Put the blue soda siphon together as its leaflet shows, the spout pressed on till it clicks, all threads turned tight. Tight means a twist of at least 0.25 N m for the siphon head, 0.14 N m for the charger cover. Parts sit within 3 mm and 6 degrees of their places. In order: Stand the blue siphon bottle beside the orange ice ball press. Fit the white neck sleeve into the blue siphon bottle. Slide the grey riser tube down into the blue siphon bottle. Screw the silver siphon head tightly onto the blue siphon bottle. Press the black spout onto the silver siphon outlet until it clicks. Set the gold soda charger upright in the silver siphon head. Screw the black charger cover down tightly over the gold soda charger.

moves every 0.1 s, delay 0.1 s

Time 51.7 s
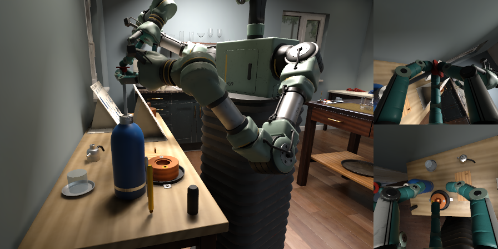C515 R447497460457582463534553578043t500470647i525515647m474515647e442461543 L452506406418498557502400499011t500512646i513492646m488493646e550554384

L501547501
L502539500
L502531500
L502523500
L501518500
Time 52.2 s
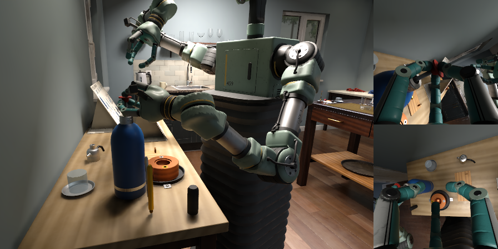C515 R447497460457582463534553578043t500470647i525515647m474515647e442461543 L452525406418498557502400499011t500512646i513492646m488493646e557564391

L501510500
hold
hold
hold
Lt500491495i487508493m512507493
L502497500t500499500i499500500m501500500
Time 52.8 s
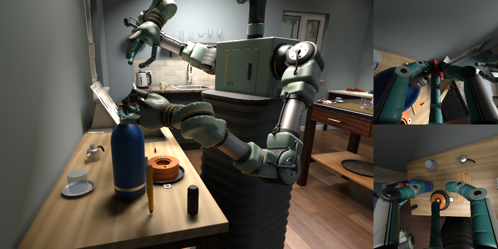C515 R447497460457582463534553578043t500470647i525515647m474515647e442461543 L452529406418498557502400499011t500512646i513492646m488493646e558566392

Lt500501500i501499500m499499500
L502496500t500502500i502499500m498499500
Lt500503499i503499499m497499499
L501497501t500509499i507497499m493497499
Lt500517500i513492500m487492500
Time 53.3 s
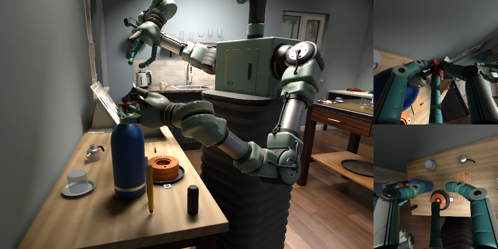C515 R447497460457582463534553578043t500470647i525515647m474515647e442461543 L452528406418498557502400499019t500516646i516491646m485491646e558566392

L501498501t500517501i514492501m486492501
Li509495501
Lt500505500i504498500
hold
hold
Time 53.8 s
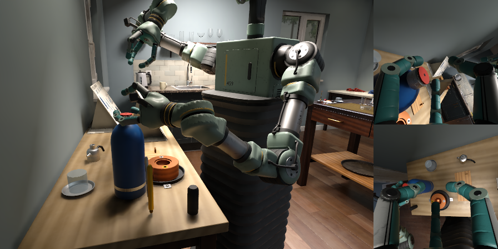C515 R447497460457582463534553578043t500470647i525515647m474515647e442461543 L452528406418498557502400499053t500535647i530483647m470483647e558566392

hold
hold
hold
hold
hold
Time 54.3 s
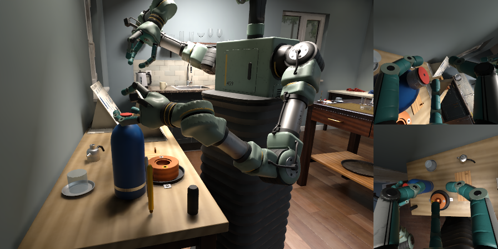C515 R447497460457582463534553578043t500470647i525515647m474515647e442461543 L452528406418498557502400499053t500535647i530483647m470482647e558566392

hold
hold
L512497493t500507500i507496500m494497500
L523496485
L537491477497499500500m495497500e526498483
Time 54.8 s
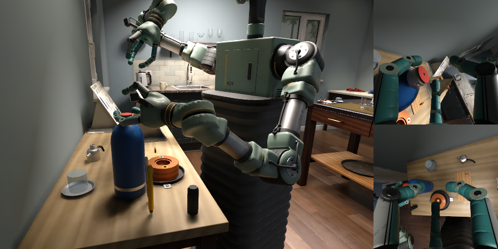C515 R447497460457582463534553578043t500470647i525515647m474515647e442461543 L454528405418498557502400499060t500539647i533481647m467481647e559566391

L543485476492498498500i502499500e529492475
L541473484482496495500
L532464495473494492500
L524456505466493490500
L521456509464492488500
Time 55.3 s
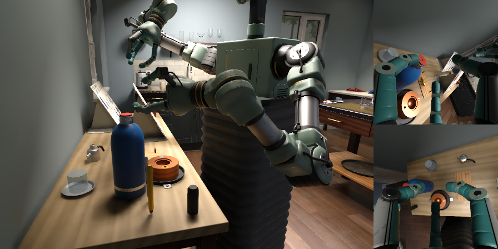C515 R447497459457582463534553578043t500470647i525515647m474515647e442462543 L470519398415516550495403522067t500542647i536479647m464479647e570560378

L521455509464493487500e487417452
L521456509465494486500
L521455509465497485500
L521456509465498484500
L520455509466500482500
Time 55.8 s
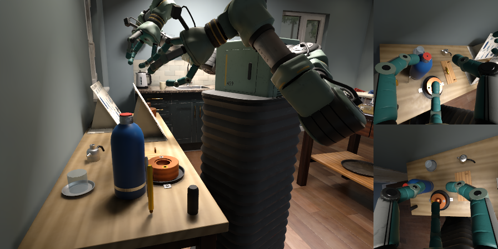C515 R447497459457582463534553578043t500470647i525515647m474515647e442461543 L478501401419554523473432568067t500542647i536479647m464479647e566523358

L520456509467501481500
L520456509468502480500
L519459508470502481500
L516466507475501484500
L512475506482501488500
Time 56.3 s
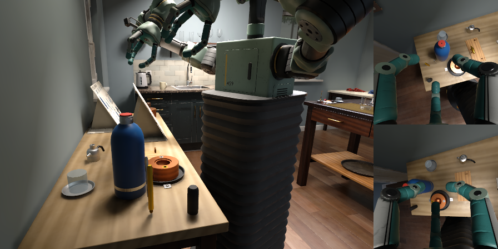C515 R447497460457582463534553578043t500470647i525515647m474515647e442461543 L487484403439579490461481590067t500542647i536479647m464479647e559475359

L507486503490500493500
hold
hold
hold
hold
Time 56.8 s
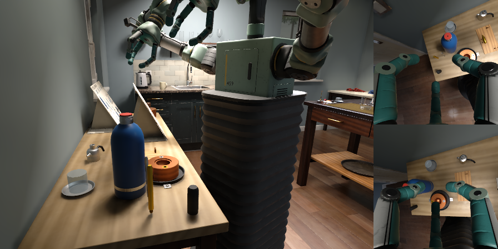C515 R447497460457582463534553578043t500470647i525515647m474515647e442461543 L489479404446582480460496592067t500542647i536479647m464479647e558460364

L502498501 B500499499
B499496491
B498489476
B496482458
B494475443
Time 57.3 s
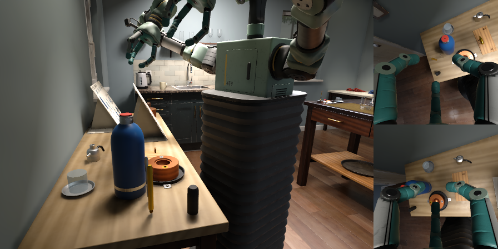C515 R445496465455582465537553577043t500470647i525515647m474514647e443461548 L486479408445582483464495593067t500542647i536479647m464479647e554460366

B492470432
B492467427
B492468427
B492471433
R504497496500500500500 B493475443
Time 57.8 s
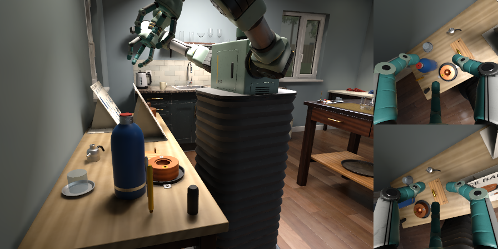C515 R436497512448582476554553565043t500470647i525515647m474515647e454461588 L462479446443582496487496599067t500542647i536479647m464479647e521460386

B495481458
B498489476
B500495487
B501494484
B502487468
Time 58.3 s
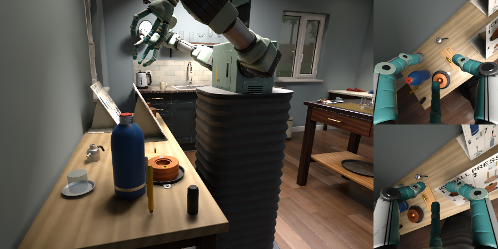C515 R437496531446582481561553559043t500470647i525515647m474515647e464461609 L456479464443582502498496600067t500542647i536479647m464479647e505461400

B503479451
R500500510 B504472438
B504468430
B504467426
B504469428
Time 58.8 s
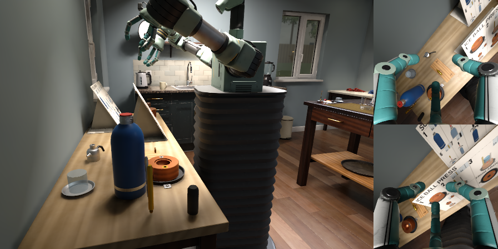C515 R438497566444582492571553546043t500470647i525515647m474515647e478462635 L443479496444582513517496598067t500542647i536479647m464479647e482460422

B504472436
B503478448
B502485463
B501492481
hold
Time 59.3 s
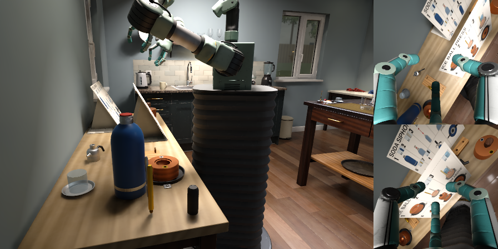C515 R446497598443582503578553533043t500470647i526515647m474515647e499461660 L438479528447582523535496594067t500542647i536479647m464479647e461460450

hold
hold
hold
hold
hold
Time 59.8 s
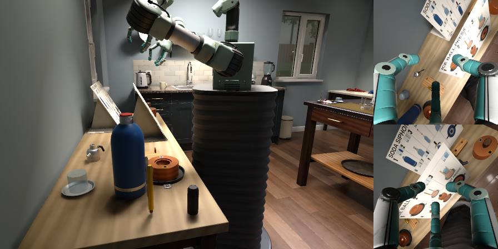C515 R445497598443582503578553533043t500470647i525515647m474515647e500462662 L437479528448582523535496593067t500542647i536479647m464479647e460460452

hold
hold
hold
L503500487501498500500
L506502475501496499500
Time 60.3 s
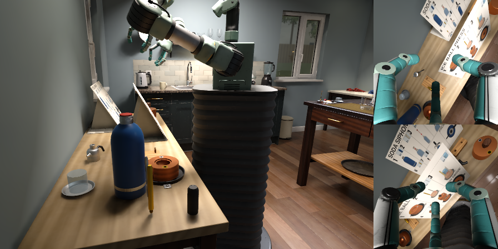C515 R446497598443582503578553532043t500470647i525515647m474515647e500462662 L438479528448582523535496594067t500542647i536479647m464479647e460460452

L510504457502492498500
L513506444502489497500
L514506433503485497500
L515507430503482497500
L515508429503477498500e533515451
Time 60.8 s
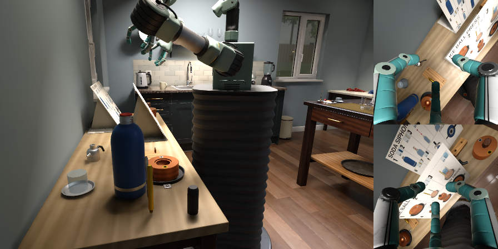C515 R446497598443582503578553532043t500470647i525515647m474515647e500462662 L442482507447583518520492598067t500542647i536479647m464479647e467464437

L513512432503473497500e534515455
L504523440507468497500e528524462
L493535450511464496500
L480549465514463496500
L471556478516464496500
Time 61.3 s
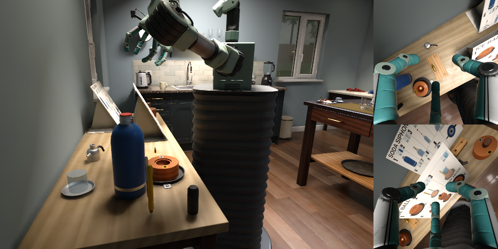C515 R446497598443582503578553532043t500470647i526515647m474515647e500462662 L444492479446584503475481595067t500542647i536479647m464479647e481473417

L466561488518465497500
L465561491518464498500
L466561492517463497500
L466560492517461495500e491536506
L465560492516459493500e487532511
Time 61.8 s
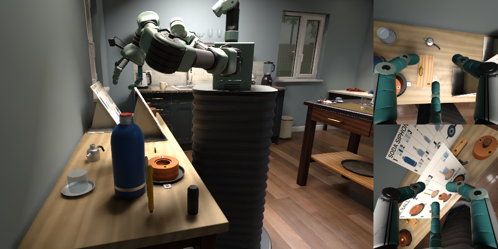C515 R445497598443582503578553533043t500470647i525515647m474515647e500462662 L428519473451587497429462559067t500542647i536479647m464479647e480492414

L464560492516456491500e485528514
L464561492514454488500e481523518
L463560492514452486500e477521524
L463560492514450484500e475520528
L464559492514449484500e474524532
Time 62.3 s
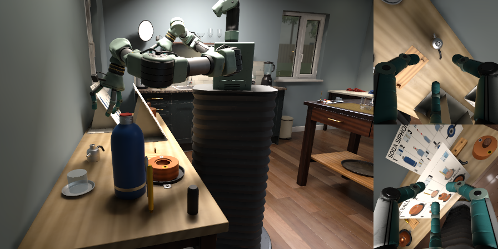C515 R446497598443582503578553532043t500470647i525515647m474515647e500462662 L412547469472596491405471490067t500542647i536479647m464479647e474504420

L467554492512453485500
L471548493511459486500
L479535495508469490500
L486523497506478493500
L494511499503488497500
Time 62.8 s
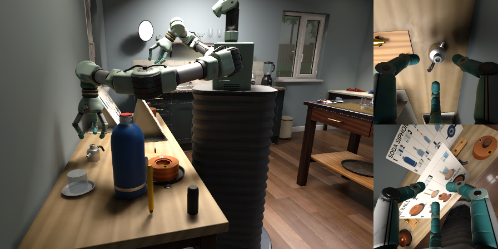C515 R445497598443582503578553532043t500470647i525515647m474515647e500462662 L400569465498600498427498431067t500542647i536479647m464479647e464514433

L498504500
hold
L501498500
hold
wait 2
L501498501
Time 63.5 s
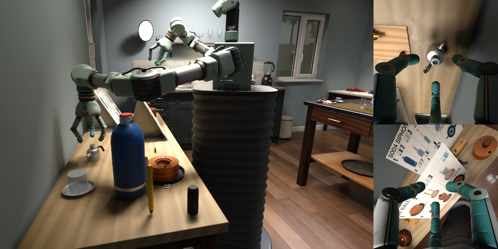C515 R446497598443582503578553533043t500470647i525515647m474515647e500462662 L398571465500600500433500426067t500542647i536479647m464479647e463516435

L501497501
hold
hold
hold
L502509501t500497500i498501500m502501500
L502519501t500494499i493504498m507504498
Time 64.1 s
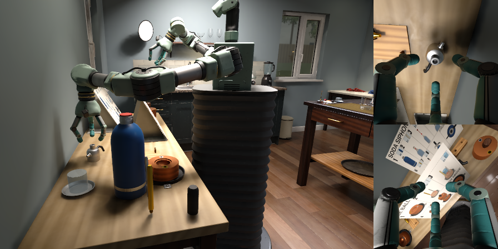C515 R446497598443582503578553532043t500470647i526515647m474515647e500462662 L398571465500600500432500426067t500542647i536479647m464479647e463516435

L503528501t500498500i498501500m502501500
L502528500t500493499i491505498m509505498
L503527500t500501501i502499501m498499501
L502525500
L502522500
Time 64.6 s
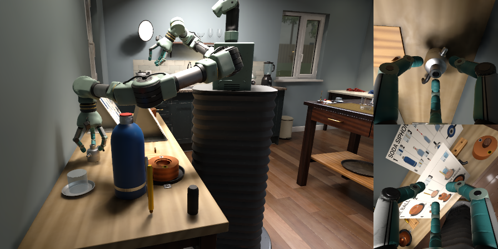C515 R445497598443582503578553533043t500470647i525515647m474515647e500462662 L399583466500600500432500426055t500536647i531482646m470482646e463522437

L501519500
L501512501
hold
hold
L502498500
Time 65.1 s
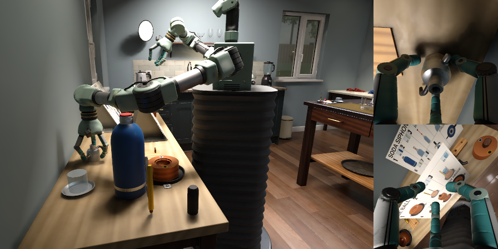C515 R446497598443582503578553533043t500470647i526515647m474515647e500462662 L399590466500600500433500426061t500539647i534481647m467481647e464526438

hold
hold
Lt500495500i496502500m504502500
Lt500494500i490506500m510506500
Lt500494500
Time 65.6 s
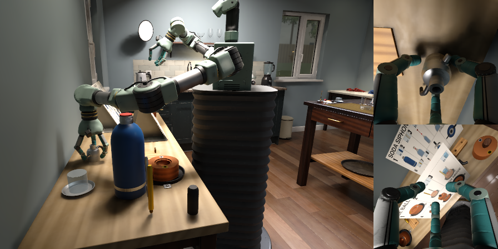C515 R446497598443582503578553533043t500470647i525515647m474515647e500462662 L399590466500600500432500426057t500536647i532482647m468482647e464526438

Lt500494500i495503500m505503500
Lt500494498i493504497m507504497
Lt500483493i479512490m521512490
Lt500474488i469518481m532518481
Lt500476489i470517483m530517483
hold
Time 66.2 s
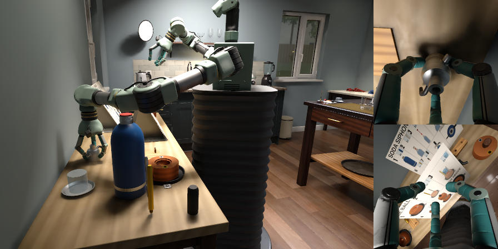C515 R445497598443582503578553533043t500470647i525515647m474515647e500462662 L399590466500600500432500426043t500530646i526485646m475485646e464526438

Lt500476490i470518483m529518483
Lt500476489i469518482m530518482
hold
R501500501 L501496500
R500507506500497498500 L501488500
R497517512500494496500 L501477500
R493532523500490493500 L501463501
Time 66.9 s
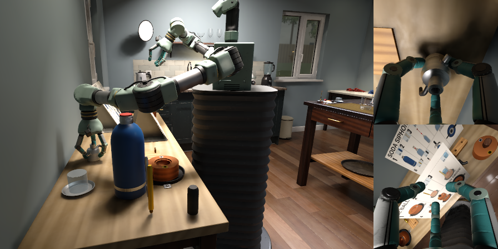C515 R445498599444583502578552534043t500470647i525515647m474515647e500462662 L399588465500600500432500426043t500530646i525485646m475485646e464525438

R490544531501486492500 L501454501
R488553538501483490500 L501455501
R486556540501481490500 L502465501
R486557541500481489500 L502480501
R485558540500481489500 Li469519481m531518481
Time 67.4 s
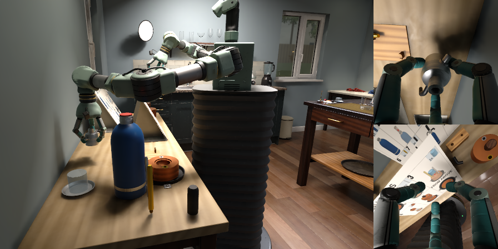C515 R440519613457590492575541553043t500470647i525515647m474515647e507478672 L399572466500600500432500426043t500530646i525485646m475485646e463516435

R485558539501481489500 L501497499
R485557539501481489500
R485557539501481489500 L501498500
R485557539501481489500
R484559536501481490500
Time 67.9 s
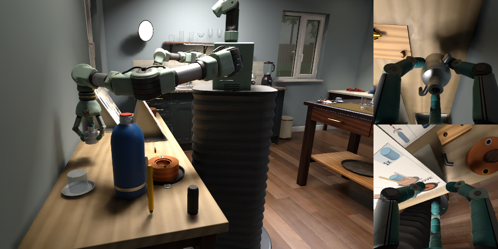C515 R433546630478596482563528573043t500470647i525515647m474515647e509490675 L399571466500600500433500426043t500530646i525485646m475485646e463515435

R482560531500481490500
R479558518499481491500
R476553504498482491500
R477537492498485493500
R480519487498489496500
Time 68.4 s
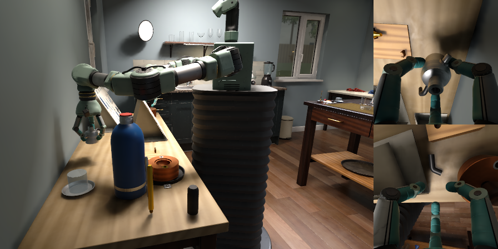C515 R424572640499597477543521588043t500470647i525515647m474515647e496500667 L399571466500600500432500426043t500530646i525485646m475485646e463515435

R488504489499494499500
hold
hold
R502498500500500500500
hold
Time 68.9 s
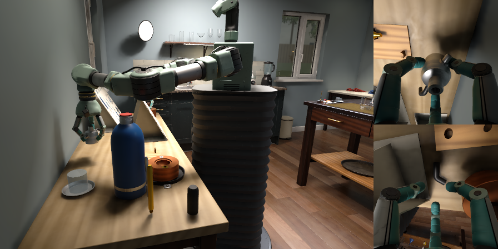C515 R420575636503597476537521590043t500470647i525515647m474515647e487502660 L399571466500600500432500426043t500530646i525485646m475485646e463515435

hold
hold
hold
R502499500 Lt500475489i468518481m531518481
R502499501
R502499501
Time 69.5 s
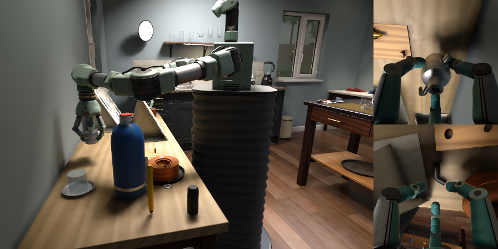C515 R420575636504597476537521590043t500470647i525515647m474515647e487502660 L399571466500600500432500426043t500530646i525485646m475485646e463515435

hold
hold
R501507498t500504500i496498500m504498500
R501516495500499500500t500505500
R502524493t500501500i499499500m502499500
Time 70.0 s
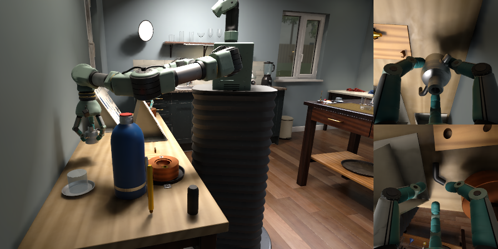C515 R420576636504597476537521590040t500472647i524514647m476514647e487503660 L399571466500600500432500426043t500530646i525485646m475485646e463515435

R501524493t500505498i494496497m507496497
R502524494t500501500i499500500m501500500
R502522494501499501500t500506499i494496498m507496498
R503521494t500509497i489494496m511494495
R502518495t500499501i501501501m498501501
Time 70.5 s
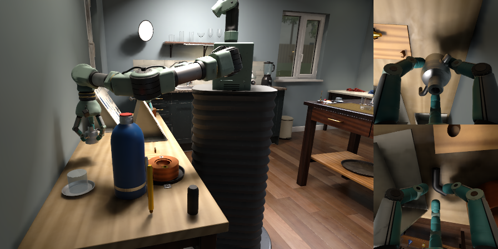C515 R420588633504597476536521591027t500478646i518511645m482510645e486509657 L399571466500600500432500426043t500530646i525485646m475485646e463515435

R502511497
Ri507504503
hold
hold
Rt500505500i498498501m504498500
R501499500t500506500i497498501
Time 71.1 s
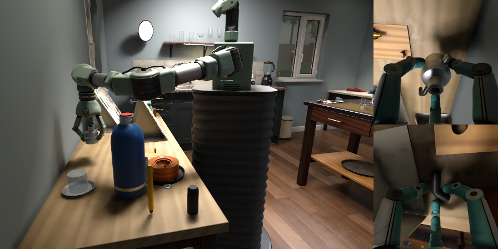C515 R420592632504597477535521591032t500476647i520512646m479512647e485512657 L399571466500600500432500426043t500530646i525485646m475485646e463515435

Ri496498500m505497500
Rt500505498i494497498m506497498
Rt500501500i499499500m501499500
R502499499
hold
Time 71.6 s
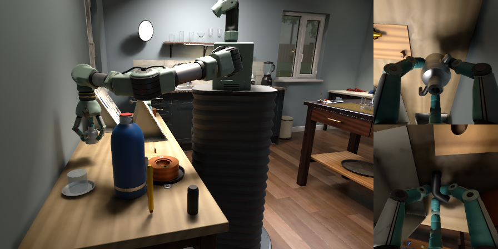C515 R420592633504597477535521591019t500483646i515509646m485509646e485512656 L399571466500600500432500426043t500530646i525485646m475485646e463515435

R500499502503500500500
R499500504506500501500
R498500506509500501500i500501500
R499501507510500502500
R498500508510500501500
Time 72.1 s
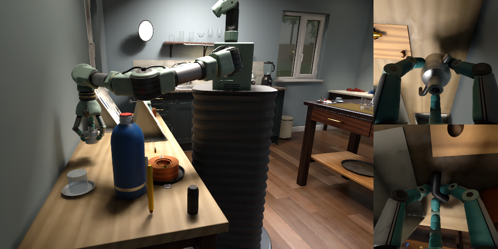C515 R419592634503598482535516592020t500482647i516509646m484509647e484511656 L399571466500600500432500426043t500530646i525485646m475485646e463515435

R498500508510500502500
R498500507510500501500t500500499
R498500506509500502500
R499500504506500501500
Rt500499500
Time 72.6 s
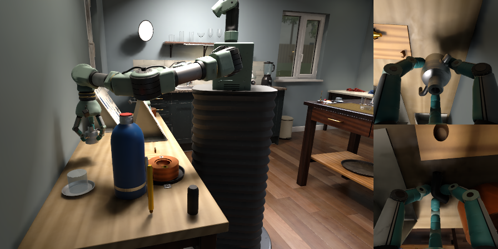C515 R418593637501600497535502594021t500482646i516509646m484509647e483509655 L399571466500600500432500426043t500530646i525485646m475485646e463515435

hold
hold
Rt500504500i496498500m505498500
hold
R502500500t500504500i500499500m502500500
Rt500504498i493496496m507497496
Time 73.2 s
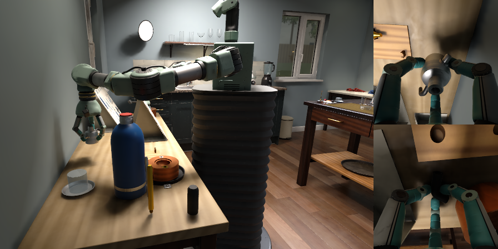C515 R418593638500600500535500594018t500483647i515509647m485508647e482509654 L399571466500600500432500426043t500530646i525485646m475485646e463515435

Rt500509495i486492492m514493492
Rt500514492i480488488m519490488
hold
Rt500512494i481489489m517491490
Ri482490489m517492490
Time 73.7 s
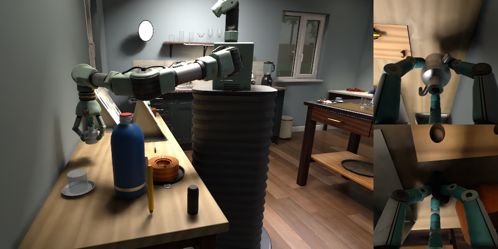C515 R418593638500600500535500594015t500485645i514508646m487506645e483509654 L399571466500600500432500426043t500530646i525485646m475485646e463515435

hold
hold
Lt500476490i468518481m531517482
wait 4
R501488501 L501488503501493501500
R501474503 L501477507502485503500
R499456506i481489489m517493491 L501459514504472505500
